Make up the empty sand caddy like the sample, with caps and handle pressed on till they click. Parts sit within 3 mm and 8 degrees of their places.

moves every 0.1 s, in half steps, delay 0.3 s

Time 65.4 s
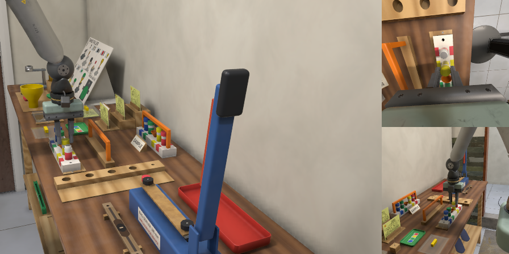C519 R411617538500600500411500454024e369481517

hold
hold
R500508500
R500502500500500502522
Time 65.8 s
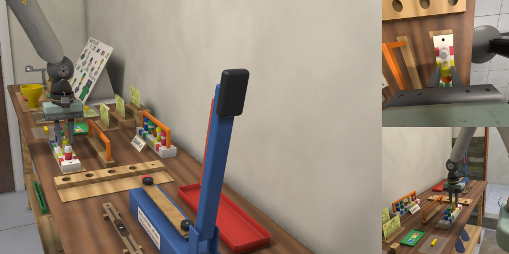C519 R411617538501600500411500454024e369481517

hold
R500500500
hold
R500494500
R502476498
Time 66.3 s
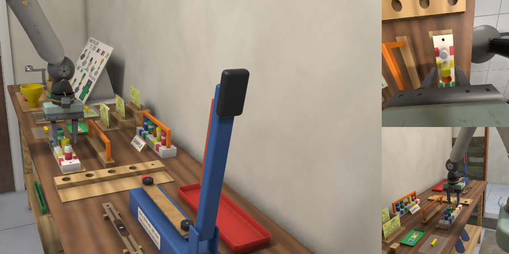C519 R411617538500600500411499454046e369481517

R508458496
R535454486
R563464473
R586480464
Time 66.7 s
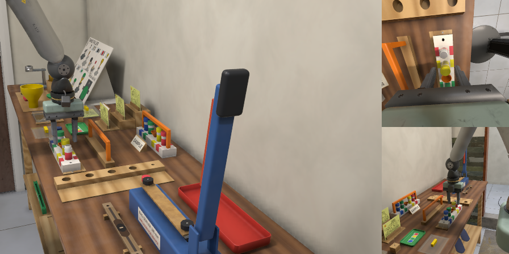C519 R411615538500600500411500454046e367480516

R596494460
R600506456
R602510456
R602512458500500498500
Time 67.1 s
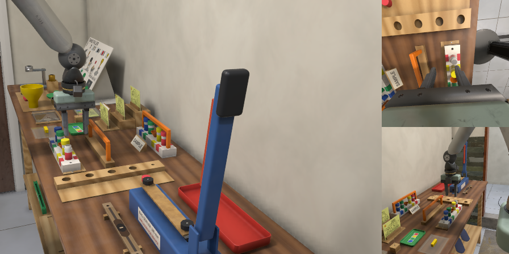C519 R423607533500600500411500454046e368480512

R600516458
R598518456
R600522458
R596530460
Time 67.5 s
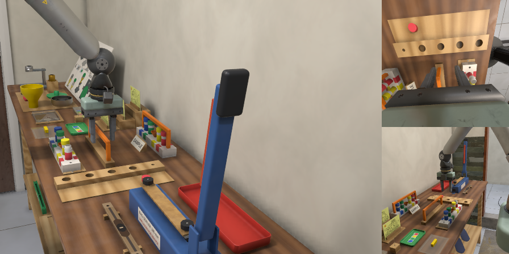C519 R446609523499600500411500454046e381489508

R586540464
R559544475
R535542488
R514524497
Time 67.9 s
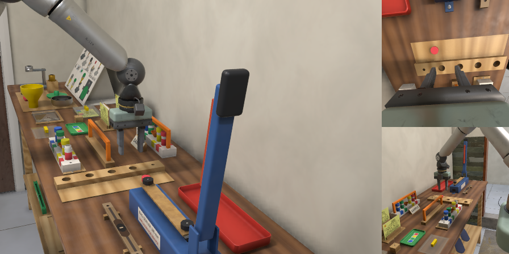C519 R467614514499600500411499454046e396502503

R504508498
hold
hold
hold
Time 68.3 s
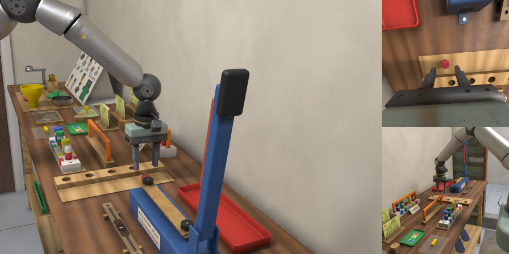C519 R476622510500600500411500454046e403511501

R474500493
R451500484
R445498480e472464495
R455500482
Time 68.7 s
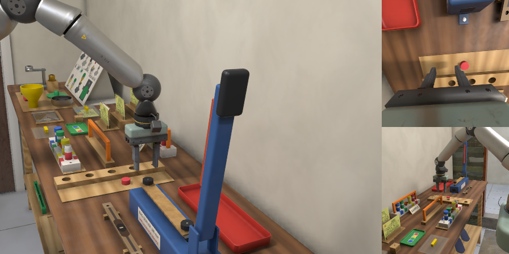C519 R476622510500600500411500454046e403511501

R472500491
hold
hold
hold
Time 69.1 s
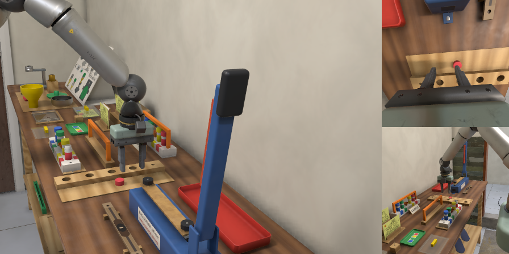C519 R466622507500600500411500453046e398504500

R486500493
R472500489
R470500489
R476500493
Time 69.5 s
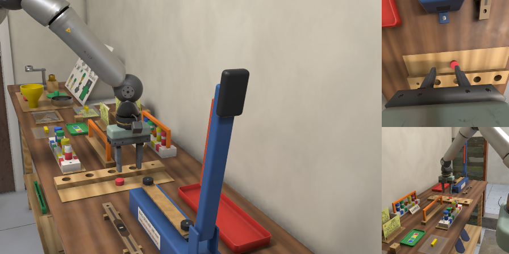C519 R465622506500600500411500454046e397503500

R486500495
hold
hold
R500524500
